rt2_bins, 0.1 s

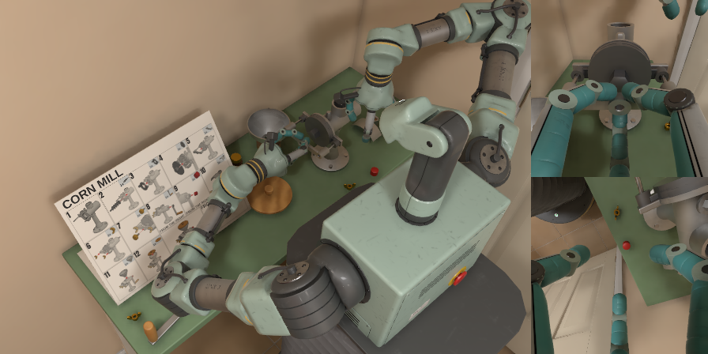R 348 -272 239, 0 1 -100, 62 -78 -1, 68, tips 0 -42 146, 37 21 146, -36 21 147. L 456 -159 168, 6 -99 -8, -86 -10 50, 15, tips 0 12 145, 10 -6 144, -21 -12 147. Base. Camera -216 516 1227, 48 -39 -79, -63 -77 0

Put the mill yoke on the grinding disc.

0 128 128 128 128 128 128 133 128 128 128 128 128 128 128 128 128 128 126 128 128 128 128 255 128 128 128 128 128 128 128 128 128 128 128 128
